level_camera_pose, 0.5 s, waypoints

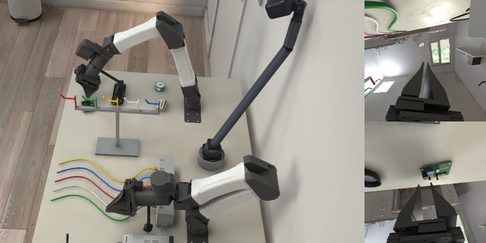R -258 1313 1428, -51 85 -15, 24 -2 -97, 25. L -107 1258 837, -99 16 2, -8 -36 -93, 8. Camera 1360, 7 71 70, 100 -10 0
R435828607449585485524498403025 L473814459401516502492464407008

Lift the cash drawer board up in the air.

R434833606445582484527500404025
